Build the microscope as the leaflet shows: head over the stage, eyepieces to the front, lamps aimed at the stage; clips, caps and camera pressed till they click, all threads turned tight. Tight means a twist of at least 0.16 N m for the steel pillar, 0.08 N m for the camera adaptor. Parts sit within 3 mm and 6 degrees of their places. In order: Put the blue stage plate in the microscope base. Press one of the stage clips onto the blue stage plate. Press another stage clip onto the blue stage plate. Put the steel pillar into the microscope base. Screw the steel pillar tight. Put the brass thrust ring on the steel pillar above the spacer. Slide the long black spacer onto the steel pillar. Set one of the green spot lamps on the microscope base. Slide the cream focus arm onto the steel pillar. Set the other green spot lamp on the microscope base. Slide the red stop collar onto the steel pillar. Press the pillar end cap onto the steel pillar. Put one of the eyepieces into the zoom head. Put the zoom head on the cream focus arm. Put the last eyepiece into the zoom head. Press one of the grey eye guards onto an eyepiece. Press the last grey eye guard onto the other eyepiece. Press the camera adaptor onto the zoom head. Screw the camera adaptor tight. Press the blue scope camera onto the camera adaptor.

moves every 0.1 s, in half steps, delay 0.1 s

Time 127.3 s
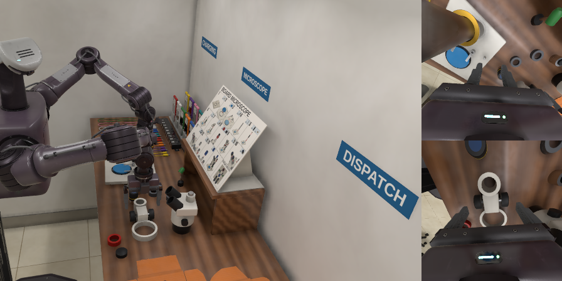C527 R463717532500600500595500530109e456614465 L454702597500600500577500436042e389607625

R496540500
R497548501
R498546499
R498540499
R498528499
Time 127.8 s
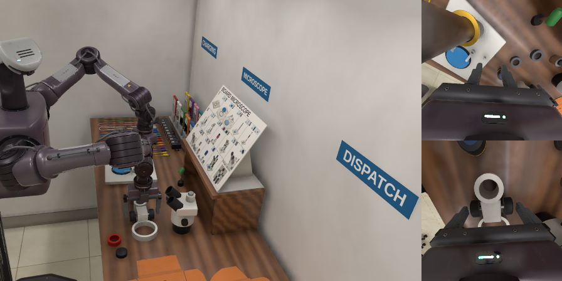C527 R463728532500600500595500530109e457620467 L454702597500600500577500436042e389607625

R497514498
hold
hold
R499498497500500500466
hold
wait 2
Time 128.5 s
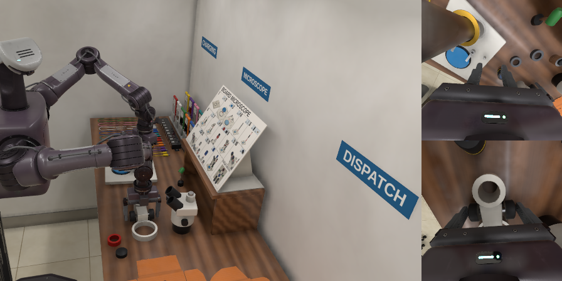C527 R462731532500600500595500530109e458622468 L454702597500600500577500436042e389607625

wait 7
R497498501
hold
R498498499
hold
R498494499
R498470499e496480500
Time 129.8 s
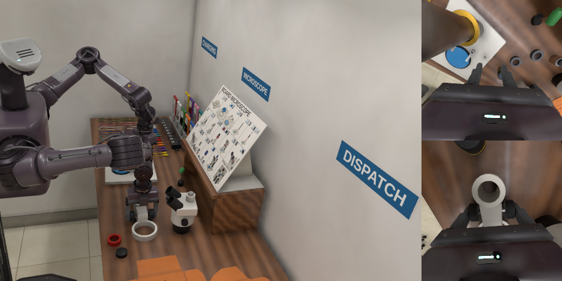C527 R462731532500600500595500530092e458622468 L454702597500600500577500436042e389607625

R498438499e490462494
R498410499
R499390497500502500500
R500384496500514500500
R503388492500530500500 L502500497501500498500
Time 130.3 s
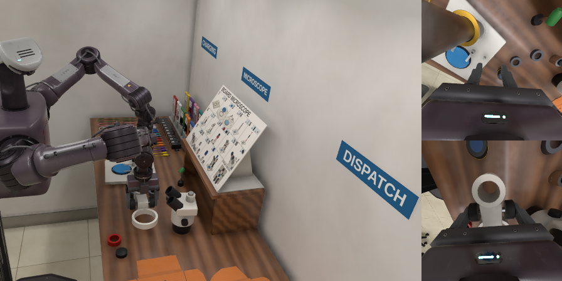C527 R462713532500600500595500530092e455612464 L454702597500600500577500436042e388607625

R508394484500556500500e477454476 L521504492510500492500
R515398476500580500500e464438478 L542506486522500483500
R518408467500590500500e460440477 L556506483532500475500
R520416461500590500500e461450476 L560506483539502468500
R522422457500590500500e460454477 L558506487541502464500
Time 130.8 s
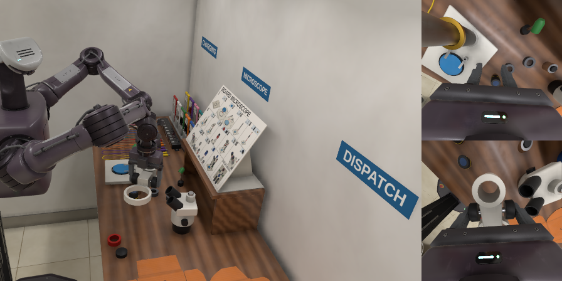C527 R466685527500600500596500471092e446597456 L462704595512598515577500436042e395606619

R525424457500592500500e461456480 L554504489540500466500e558516444
R529424454500588500500e462462481 L555504492540500466500e562526438
R530426452498578499500e461464487 L557506495541500464500
R524440458498558499500e468474494 L559510497542500467500
R515456469500536500500e482486498 L560512498538500469500
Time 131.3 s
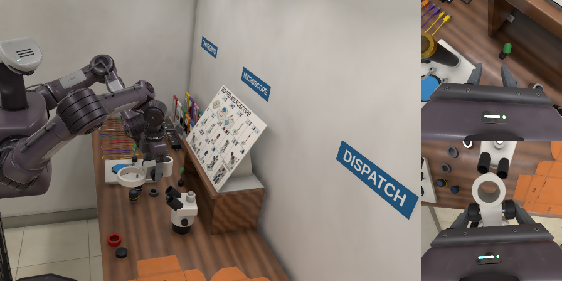C527 R473665514499600500542501409092e435586448 L479706592541577549577500436042e410609602

R506476483500516500500e494494501 L553514502525502478500
R500490496e501498506 L541516509512500489500
Re504500509 L521510511
hold
R494494501500500500500
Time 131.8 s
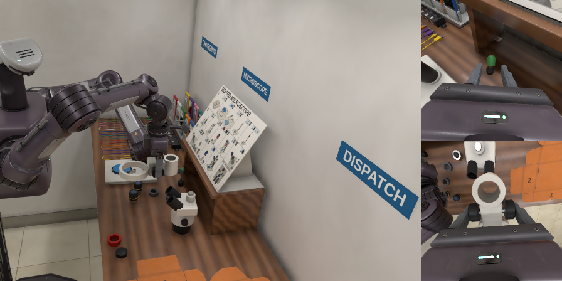C527 R476660510499600501526501404092e432584447 L492710592552557563577500436042e420618587

hold
hold
hold
R498496503 L496500502
R497496505 L495500504
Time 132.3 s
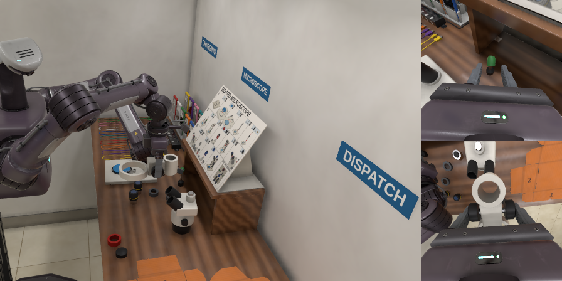C527 R476660510499600501526501403092e432584447 L492710593552558563577500436042e420618587

hold
hold
hold
L506506513
L517516525501498498500
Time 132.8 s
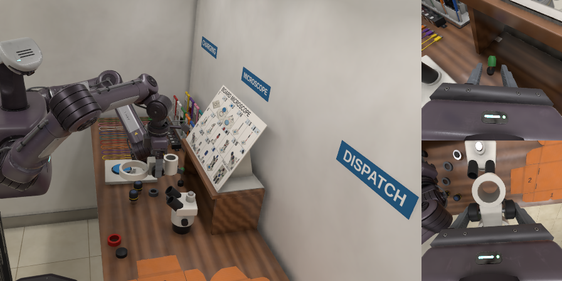C527 R476660510499600501526501404092e432584447 L492710593552558563577500436042e420618588

L520520529e506530509
L519518526e504536519
L514516523500500500500e504536519
L508512517e502528515
L504506509
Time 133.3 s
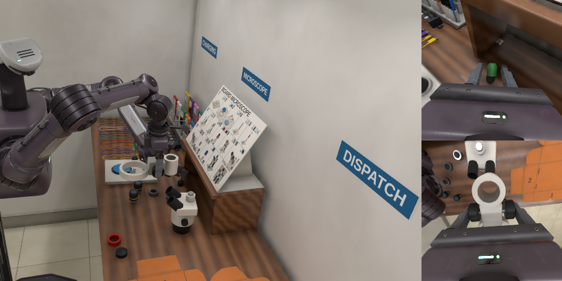C527 R476660510499600501526501404092e432584447 L498716600552557564578500437042e421625591

hold
hold
L496498500500500500466
hold
hold
hold
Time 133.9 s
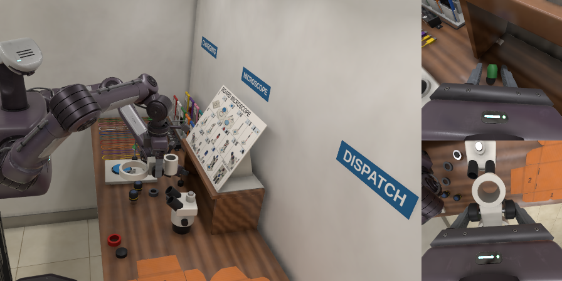C527 R476660510499600501526501404092e432584447 L498716601552557564577501437037e420626592

hold
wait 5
L497496501
hold
hold
hold
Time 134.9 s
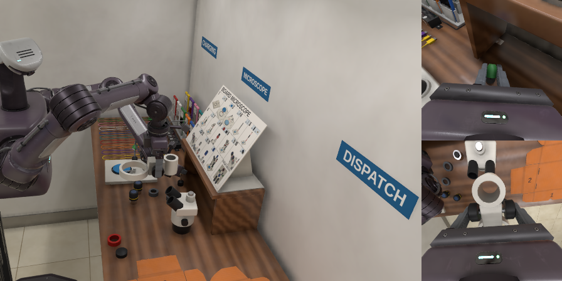C527 R476660510499600501526501404092e432584447 L498716601552557564577501437020e420626592

L483482482
L469466459500502500500
L460452435500518500500
L457448421500538500500
L462450417500552500500
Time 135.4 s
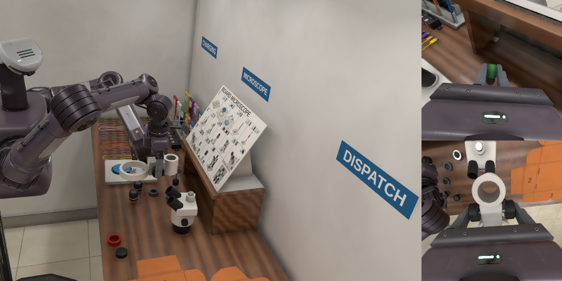C527 R476660510499600501526501404092e432584447 L492708590558557558570501429020e419620593

L466456415500560500500e459448547
L469460417500564500500e449462567
L471462418500566500500e441468572
L469464417499566502500e437488583
L467464416497566501500e431508591
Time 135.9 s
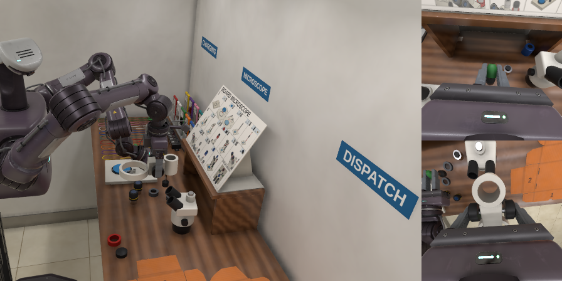C527 R476660510499600501526501404092e433584447 L482696564581558512513501401020e403606611

L469462414498566499500e435524585
L467460413498566499500e445526565
L463456408498562499500e460510538
L462456410499556497500e476498516
L468466426500542500500
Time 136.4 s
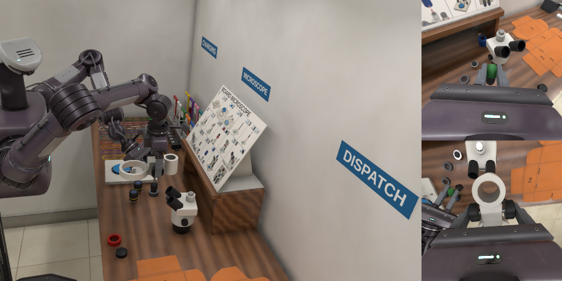C527 R476660511499600500526501404092e432584447 L472686540574557465456501410020e390609625

L478474449500526500500
L485488474500512500500
hold
L498498499
hold
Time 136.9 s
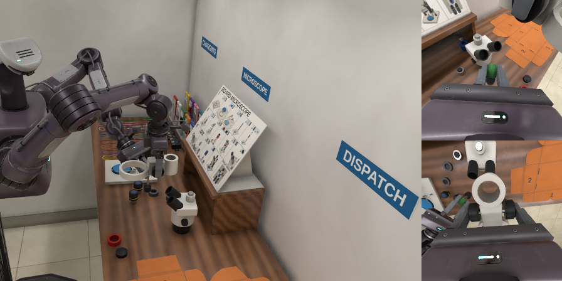C527 R476660510499600501526501404092e432584447 L469683533569558456446501416020e390608625

hold
L497498501 B500506500
B500517500
B500529499
B500539500
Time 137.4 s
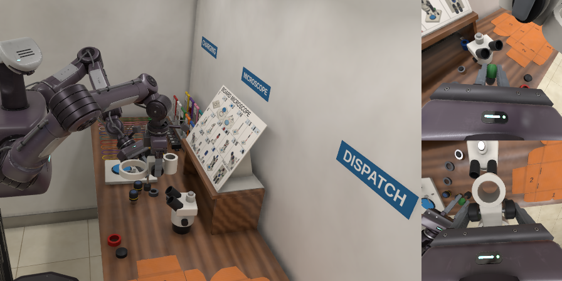C527 R475660513499600501526501403092e432584450 L468683536569558456446501416020e389608627

B500548500
B500554500
B500558499
B500559499
B500558499
